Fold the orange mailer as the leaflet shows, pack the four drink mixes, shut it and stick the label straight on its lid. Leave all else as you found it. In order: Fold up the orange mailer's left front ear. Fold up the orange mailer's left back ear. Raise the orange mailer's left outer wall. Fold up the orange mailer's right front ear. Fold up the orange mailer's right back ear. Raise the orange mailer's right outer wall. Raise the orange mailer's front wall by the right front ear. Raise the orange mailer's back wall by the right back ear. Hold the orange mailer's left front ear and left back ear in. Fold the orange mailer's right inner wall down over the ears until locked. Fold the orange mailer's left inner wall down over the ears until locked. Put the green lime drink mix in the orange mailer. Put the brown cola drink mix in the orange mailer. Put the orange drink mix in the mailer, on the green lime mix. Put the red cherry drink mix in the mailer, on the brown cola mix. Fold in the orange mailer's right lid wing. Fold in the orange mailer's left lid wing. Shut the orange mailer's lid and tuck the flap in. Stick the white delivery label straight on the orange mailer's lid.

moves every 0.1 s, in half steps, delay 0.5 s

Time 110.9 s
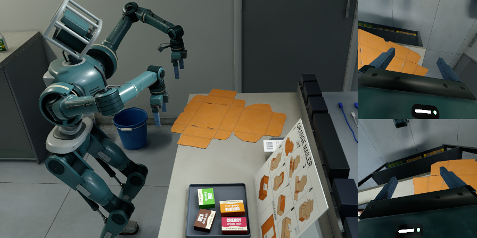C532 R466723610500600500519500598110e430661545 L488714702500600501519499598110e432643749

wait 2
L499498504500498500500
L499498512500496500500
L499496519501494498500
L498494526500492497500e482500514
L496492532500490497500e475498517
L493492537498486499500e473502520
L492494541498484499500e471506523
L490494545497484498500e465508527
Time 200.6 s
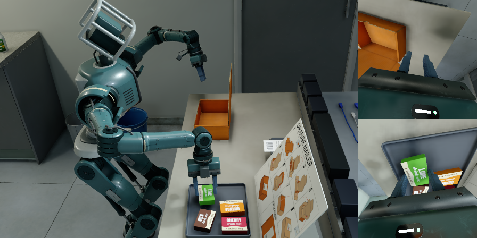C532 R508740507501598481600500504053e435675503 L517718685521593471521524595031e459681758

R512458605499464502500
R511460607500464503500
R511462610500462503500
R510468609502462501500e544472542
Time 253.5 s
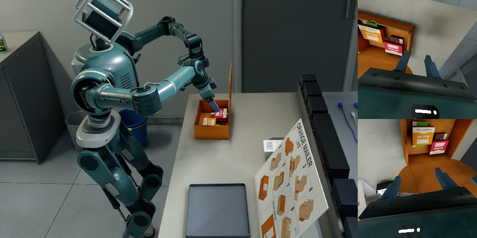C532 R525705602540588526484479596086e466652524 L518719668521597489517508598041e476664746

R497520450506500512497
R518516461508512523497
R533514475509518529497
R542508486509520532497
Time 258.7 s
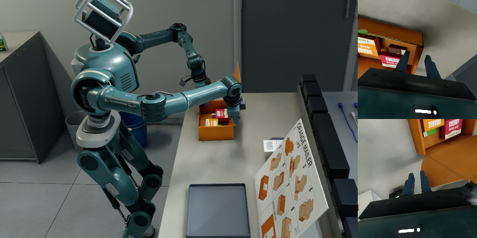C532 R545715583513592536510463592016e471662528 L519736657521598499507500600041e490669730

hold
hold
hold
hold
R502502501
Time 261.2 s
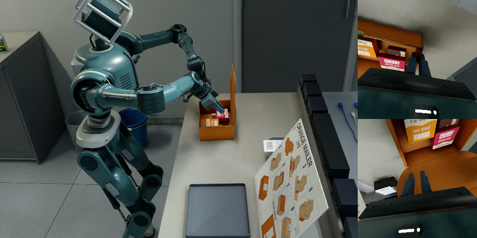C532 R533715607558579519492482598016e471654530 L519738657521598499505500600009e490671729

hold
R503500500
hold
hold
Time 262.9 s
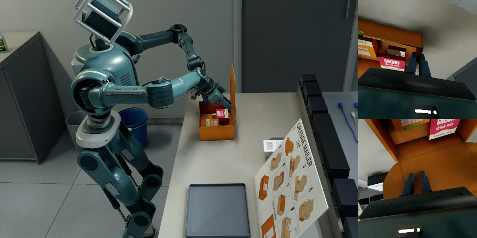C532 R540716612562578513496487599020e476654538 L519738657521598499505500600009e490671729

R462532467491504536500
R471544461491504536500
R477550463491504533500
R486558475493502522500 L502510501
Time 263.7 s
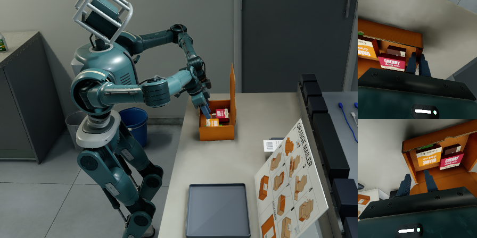C532 R517722604532595502504496600034e473651535 L519738657521598499505500600009e490671729

hold
hold
hold
hold
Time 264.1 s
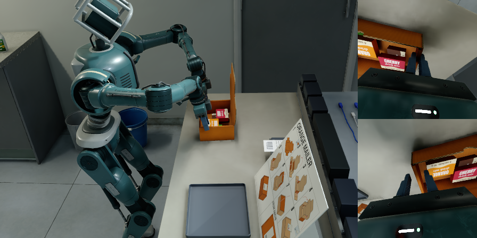C532 R515734601521598499506500600034e475657536 L519738657521598499505500600009e490671729

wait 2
R500498500
hold
R500500500
hold
R500502500500500500482
hold
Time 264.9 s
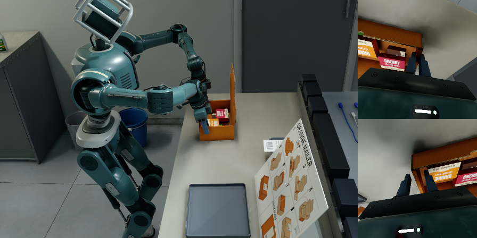C532 R515738601521598499506500600034e476659536 L519738657521598499505500600009e490671730

hold
hold
hold
hold
R500486500 L500504500
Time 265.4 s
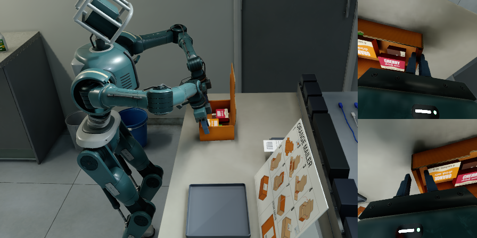C532 R515737601521598499506500600031e475659536 L519738657521598499505500600009e490671730

R501462498 L500506500
R515448483506498502500 L500508500
R536450462512496507500 L500512500
R555460441520496510500 L500514500
R565468431525494511500 L500516500
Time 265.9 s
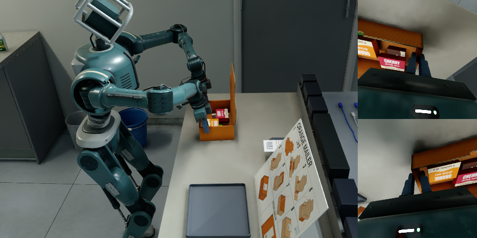C532 R515737601521598499506500600016e475659536 L519738657521598499505500600009e490671730

R570474428526494512500
R572474429525494511500
R578472441524494508500
R590470462523496502500e526514529
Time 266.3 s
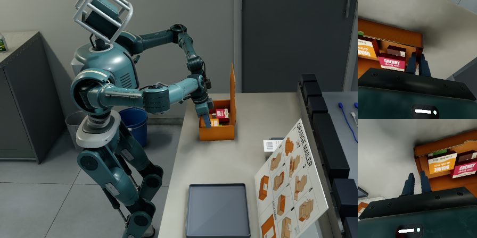C532 R518728597519598503505496600016e472656532 L519738657521598499505500600009e490671730

R583474492520496500500e532508544
R558480523514498498500
R522490541507500498500
R487494548
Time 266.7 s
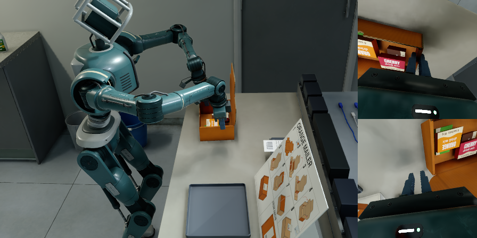C532 R533722582511597522502478598016e468660525 L519738657521598499505500600009e490671730

R460498540499500494500
R444502533499500487500
R443504523497500480500
R451502523496500472500
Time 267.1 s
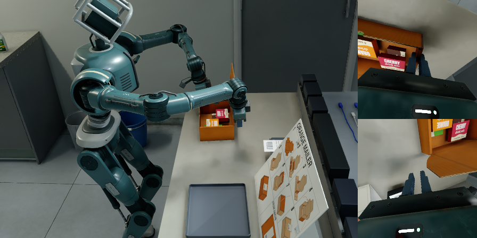C532 R548716580509593536500464593016e474663532 L519738657521598499505500600009e490671729

R462500539495500466500
R475500551494502464500
R487500555492502464500
R493500554488504466500
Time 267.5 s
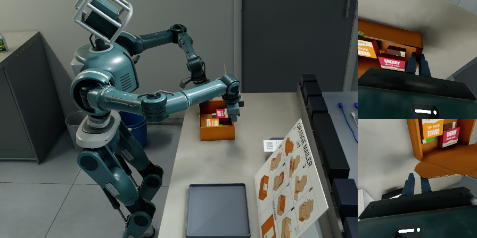C532 R542715588513592537499463593016e470662528 L519738657521598499505500600009e490671729

R501500556484508468500
R515500561484508471500e543484554
R534502555485508479500
R551500545488508489500
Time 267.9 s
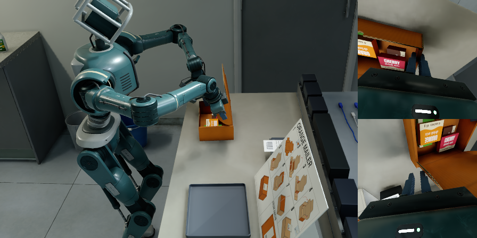C532 R533715594535588533492468594016e464659521 L519738657522598499506500600009e490671730

R550500529492506494500
R535500516
R519502504
hold
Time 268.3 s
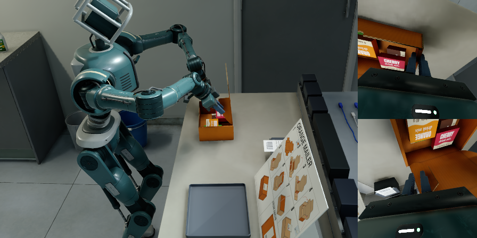C532 R533715605556580522490480598016e469656527 L519738657522598499506500600009e490671730

hold
hold
hold
hold
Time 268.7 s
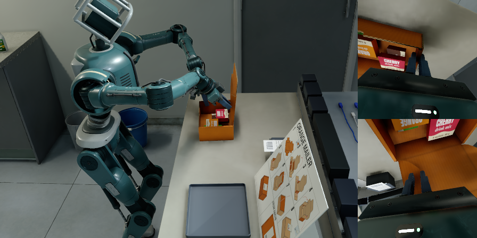C532 R541715612562578514493487599016e476655538 L519738657522598499506500600009e490671730

R503504500
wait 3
R482502501500500500518
R460502503499500502500
R440504501497502508500
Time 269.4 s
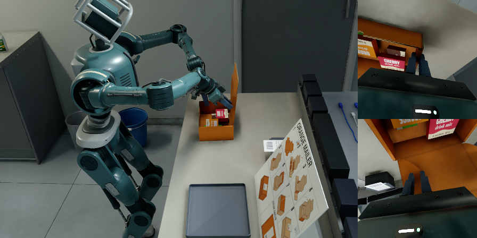C532 R542715612562577515493487599016e476656538 L519738657522598499506500600009e490671730

R434506496495504516500
R433506490494504525500
R439510482494504532500
R452522474491506536500
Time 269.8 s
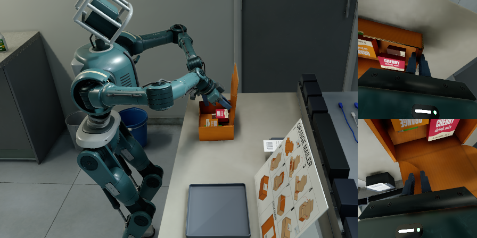C532 R539716612562577515493487599020e476656538 L519738657522598499506500600009e490671730

R465534467491504536500
R474544464490504535500
R480550463490504530500
R486558475493502522500e506518505 L502512501
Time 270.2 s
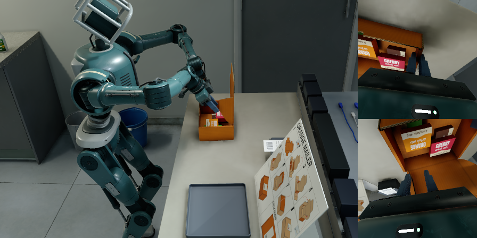C532 R525716610551585510497490599034e474653536 L519738657522598499506500600009e490671730

R493564485496502512500 L502508501
R498556496 L502506501
R500546500 L500504500
R503524500
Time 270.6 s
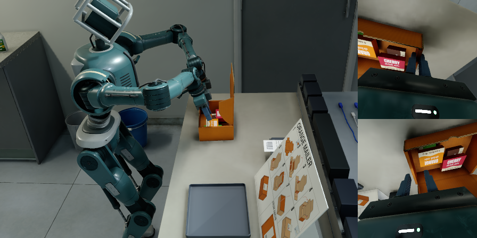C532 R517725602526596501503498600034e474655534 L519738657522598499506500600009e490671730

R502510501
hold
R500500500
hold
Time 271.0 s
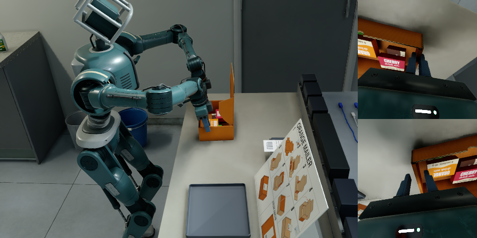C532 R516735600521598499504500600034e475659535 L519738657522598499506500600009e490671730

hold
hold
R500498500
hold
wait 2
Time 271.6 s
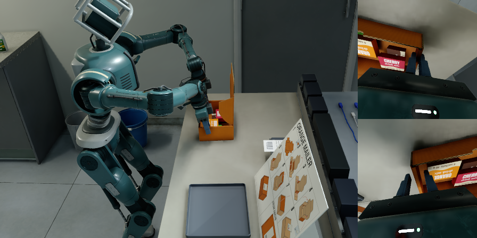C532 R516738601521598499504500600034e476660536 L519738657522598499506500600009e490671730

L500500500500500500500
hold
hold
hold
R500500500500500500473 L500500500500500500507
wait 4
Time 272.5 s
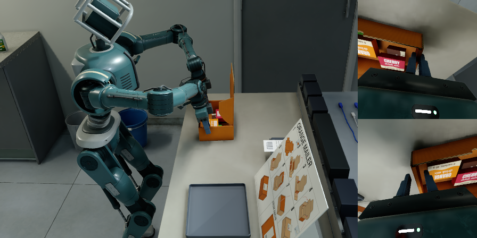C532 R516737601521598499504500600034e475660536 L519738657522598499506500600009e490671730

hold
R500502500 L500492500
R500504500500500500497 L500470500499500502500
R500506500 L510452507498502503500
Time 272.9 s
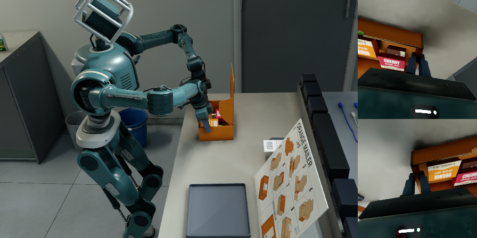C532 R516737600521598499504500600010e475660536 L519738657522598499506500600009e490671730

R500510500 L533448526490502507500
R500512500 L554456545483502510500
R500514500 L569464558478502513500
L575470563475504514500
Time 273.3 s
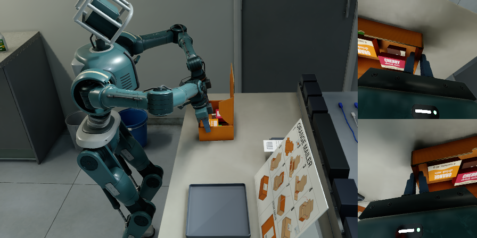C532 R516737600521598499504500600009e475660536 L519736657522598499506500600016e490671730

L577472564475504514500
L581472555476504512500
L591470532478502506500e516498482
L586472504479502502500e526498467
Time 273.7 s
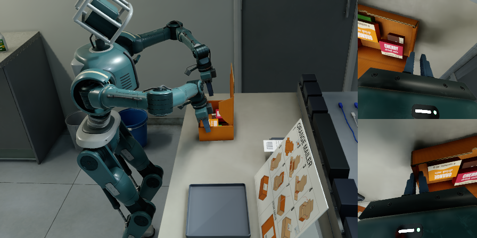C532 R516737600521598499504500600009e475660536 L527726664516598490507509599016e486668735

L561476475484502498500e529498464
L522486457491500498500
L486494452
L458500462501500496500
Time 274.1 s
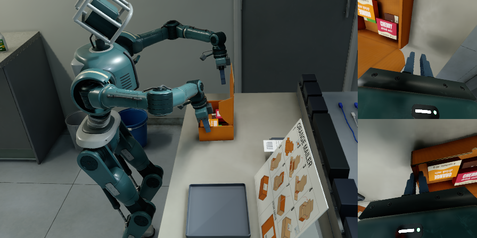C532 R516737600521598499504500600009e476660536 L543720677506596471507528596016e482669740

L441502479500500490500
L439502488499500482500
L446502483500500473500
L456502468502500467500
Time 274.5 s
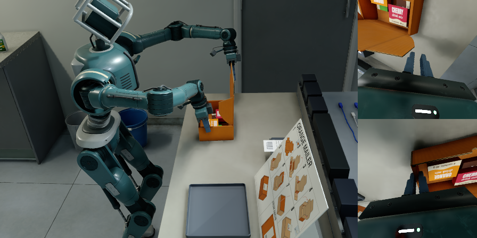C532 R516737600521598499504500600009e476660536 L553716671506592462508537592016e487669733

L468500456502500464500
L478502449504498464500e503496500
L485502447509494464500e519492481
L493500445512492467500
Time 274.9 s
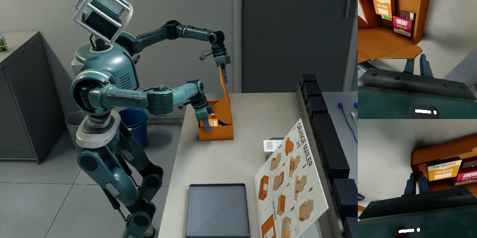C532 R516737601522598499504500600009e476660536 L541716667516591462511536593015e482669740

L507500440512492469500
L525502442512492477500
L543502448511494485500
L547502460508494493500
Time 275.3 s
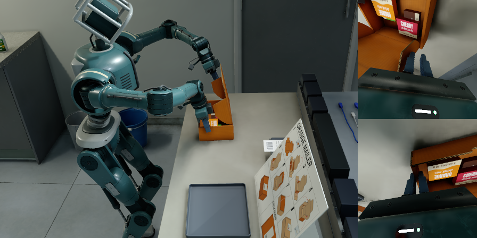C532 R516737601522598499504500600009e475660536 L535716658540585466519529594015e478669744

L534502478504496498500
L519502491
L510500500
hold
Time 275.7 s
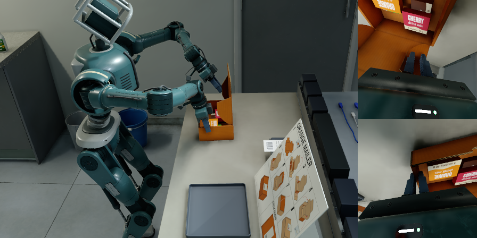C532 R516737601522598499504500600009e475660536 L538716647558578477517516597016e487668734

hold
hold
L503502500
hold
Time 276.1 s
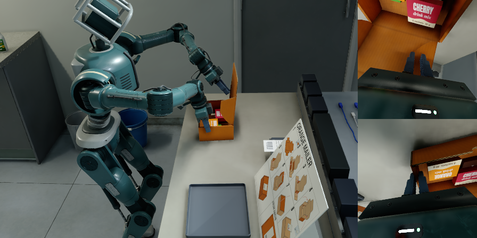C532 R516737601522598499504500600009e475660536 L544716643560578480515513598016e492669726

L506504499
hold
L503502500
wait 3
R498510499500500503513 L480502500500500500540
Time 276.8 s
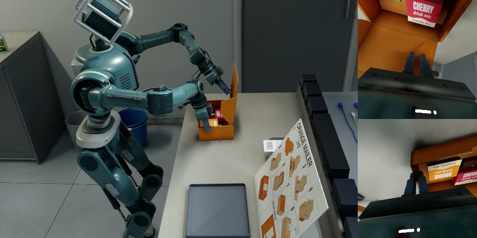C532 R516737601522598499504500600009e475660536 L544716643560578480516513598016e492669726

R498506499 L456504502502500501540
R498502499 L437504508503498510540e496492509
R500492500e500496500 L429502515507496518540e494484508
R497474500e498500499 L435500521509498524540e496480505
R496460499501500498500e492482491 L449494525513500529540
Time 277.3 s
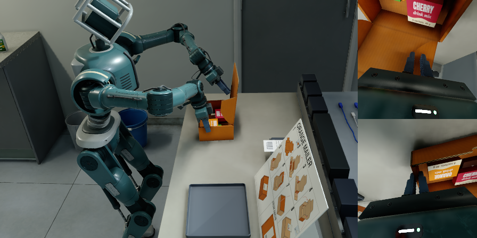C532 R516737601522598499504500600008e475660536 L544716643560578480516513598016e492669726

R500458497503498490500e486472485 L485464524514512525540
R503468492504498481500e481476479 L516438522515524521538
R508480489506498472500e476492468 L538418513514530515500
R512492487508496466500 L543408502513532512500
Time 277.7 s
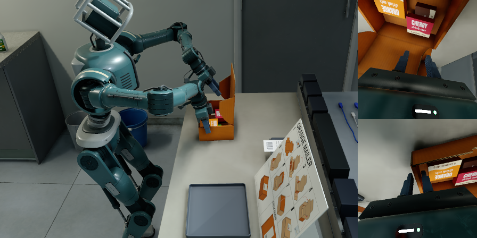C532 R516737600521598499504500600021e475660536 L532716645555581483513512598047e491667728

R512496487509496464500 L546406492513532512500
R512498487509496464500 L549410484513534512500
R512498487508496466500 L552416476513534509500
R511500488506496468500 L553424472513534509500
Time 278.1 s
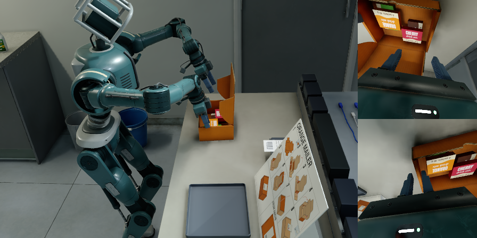C532 R516729600528596501503498600021e473656532 L528709650539591487520505598083e489661729

R506508492505498476500 L554438467514534508500
R502518497504498488500 L556452464514534508500
R501522498 L559472464514534508500
R501524498 L560488465514532508500
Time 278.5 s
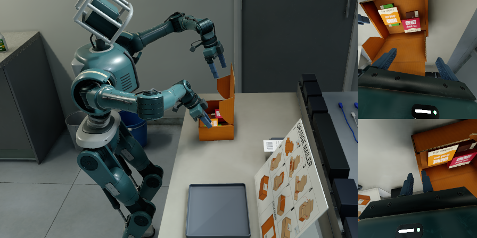C532 R518728597551586508499491600021e467658525 L538690649527596488542499591103e492653721

R501516498 L552506469514528505500
R501510498 L542514476510522503500
L525514489506512502500
L511508498
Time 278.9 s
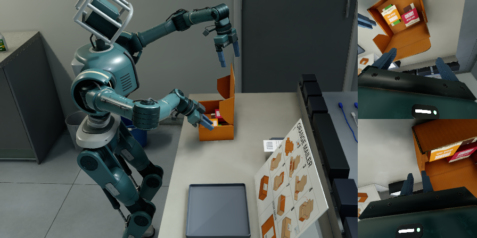C532 R520730596564576513495488599021e464664520 L549676642517598492564495577103e497645703

L506502502
hold
hold
hold
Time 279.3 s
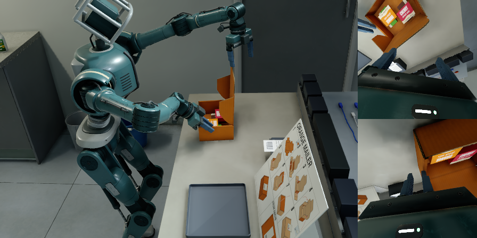C532 R520732595565575514494487599022e464665520 L559675635510599498579493561103e497644679

hold
hold
L502500501
hold
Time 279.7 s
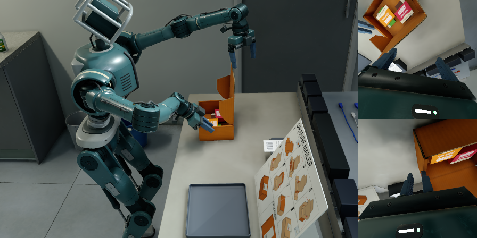C532 R520732595565575514494487599022e464666520 L561676635510599499580492560103e496644676

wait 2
R501510498 L499506502
L496510505500498500500
R501512498 L495516506
R501514498 L492516507500498500500
L489516505500498500500
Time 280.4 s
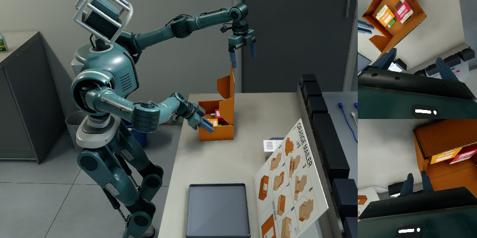C532 R520732595565575514494487599022e464666520 L561676635510599499579492560103e496644676

R501514498 L483514503e502500534
L476510502
L470504503501500498500
L469504502
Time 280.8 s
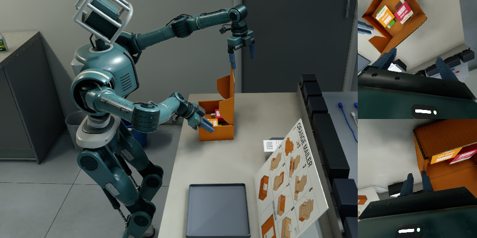C532 R520732595565575514494487599022e464666520 L560677636510599499579492561103e497645680

L469506502501500498500
L466510502501500496500
L460514503500500493500
L458524504502500491500
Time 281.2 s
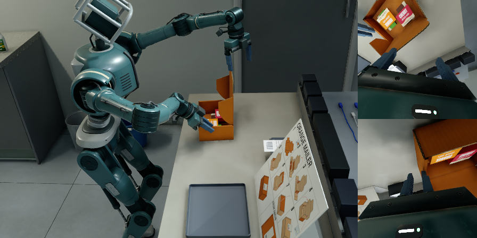C532 R520732596565574514494486599022e464666520 L556679637511599499578492562103e498645687

L460532503501500488500
L465544504502500487500
L470556503503500485500e496512536
L480566503505498484500
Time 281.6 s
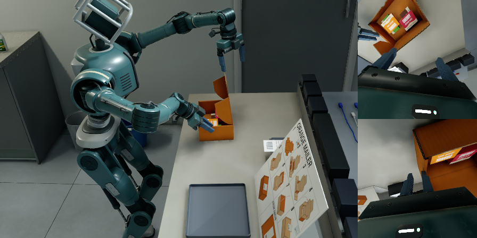C532 R520732596565574514494486599022e464666520 L548680637513599499578490562103e498646695

L486562502503498485500
L492558501501500488500
L497556500502500494500
L507550500
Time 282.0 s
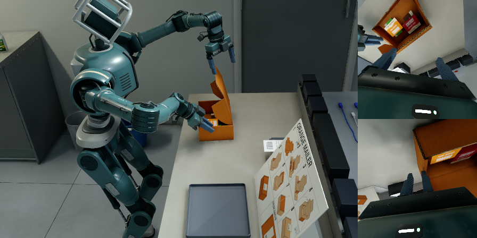C532 R520732596566574514494487599022e464666520 L538682637521598497577486562103e497647705

L512540501503500502500
L510524500
hold
hold
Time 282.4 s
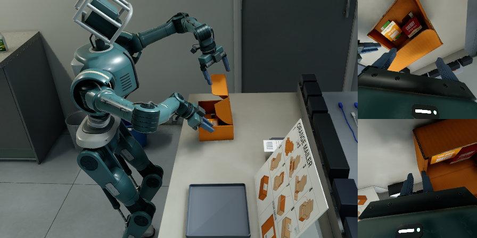C532 R520732596565574514494486599022e464666520 L534694638530596498575478562103e496651710

hold
L504504501501500498479
hold
hold
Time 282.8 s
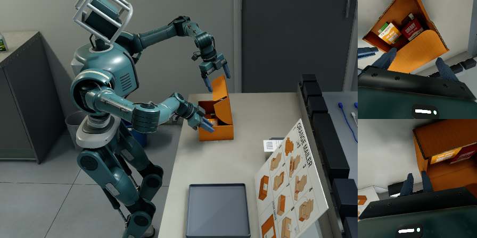C532 R520732596565574514494486599022e464666520 L535702638529596498576478562103e497655710

hold
hold
hold
L496506499502498501500
L481514499500498503500
